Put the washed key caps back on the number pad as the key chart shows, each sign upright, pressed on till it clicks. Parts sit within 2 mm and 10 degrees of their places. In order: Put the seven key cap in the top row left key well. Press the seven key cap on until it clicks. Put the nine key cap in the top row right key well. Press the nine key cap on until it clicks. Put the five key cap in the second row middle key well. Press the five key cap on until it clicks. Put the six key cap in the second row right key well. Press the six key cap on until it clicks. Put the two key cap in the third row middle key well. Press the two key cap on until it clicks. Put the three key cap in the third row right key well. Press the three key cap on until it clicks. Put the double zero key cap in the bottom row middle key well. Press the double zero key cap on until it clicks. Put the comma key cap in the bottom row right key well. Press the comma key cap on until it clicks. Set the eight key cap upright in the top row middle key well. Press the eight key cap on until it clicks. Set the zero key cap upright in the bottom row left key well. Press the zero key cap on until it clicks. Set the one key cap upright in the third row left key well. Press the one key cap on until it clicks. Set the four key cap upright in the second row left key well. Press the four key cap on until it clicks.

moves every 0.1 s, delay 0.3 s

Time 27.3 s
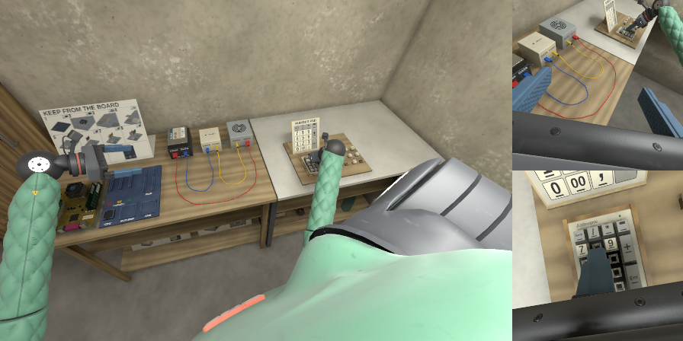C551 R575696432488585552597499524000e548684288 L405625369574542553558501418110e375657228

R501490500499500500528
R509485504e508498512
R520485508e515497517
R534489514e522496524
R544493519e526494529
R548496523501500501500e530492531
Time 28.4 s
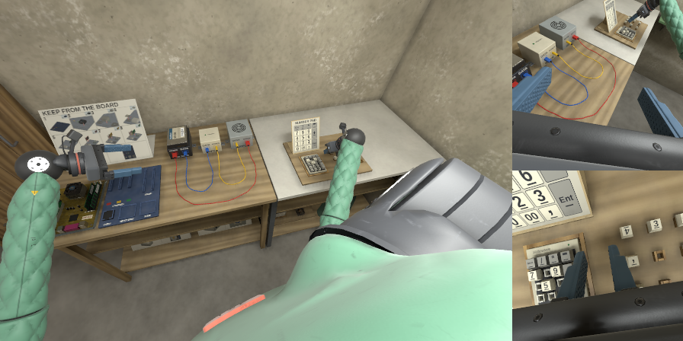C551 R600690444487585552597501524028e565679304 L405625369574542553558501418110e375657226

R547500522502500500500e527485528
R543503520e525485525
R534506515
R525507510
R513504504
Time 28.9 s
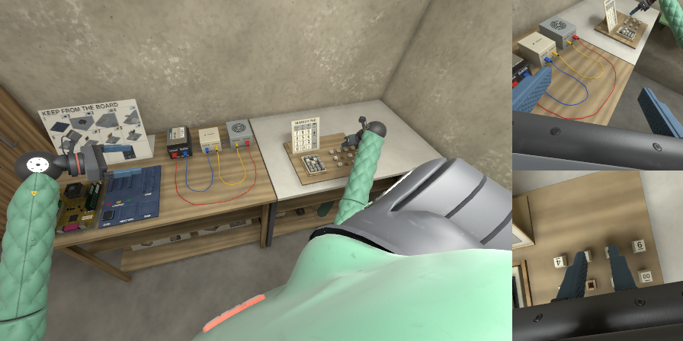C551 R625691457486584553597501524028e581672317 L405625368574542553558501418110e375657226

hold
R500497499
hold
R500499499
R500505499
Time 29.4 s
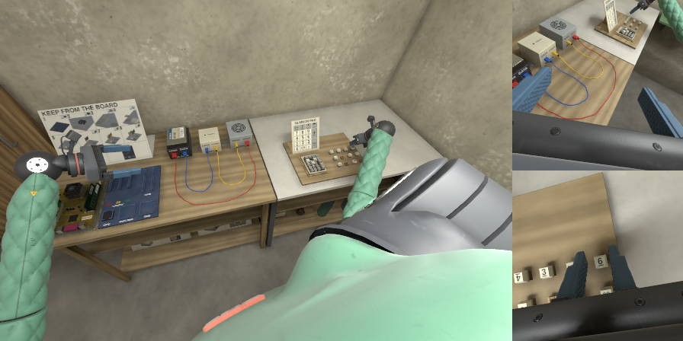C551 R634694460486584553597500524028e584670321 L405625368574542553558501418110e374657226

R500510498
R499510498
R499506498
hold
hold
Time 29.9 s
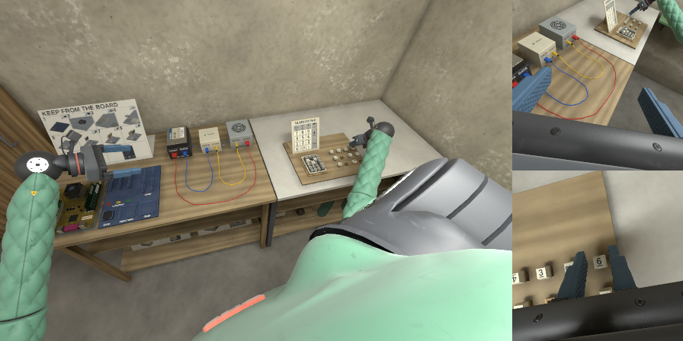C551 R634697461487584553597500524028e584670320 L405625368574542553558501418110e374657226

R500498499500501500482
hold
hold
hold
R500497499
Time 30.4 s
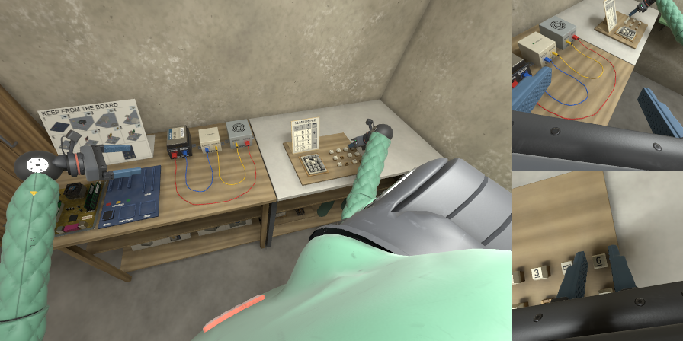C551 R634699461487584553597500523022e583670320 L405625368574542553558501418110e374657226

R500492499501500500495
R498485498
R493480495
R485478491e496503497
R472482484
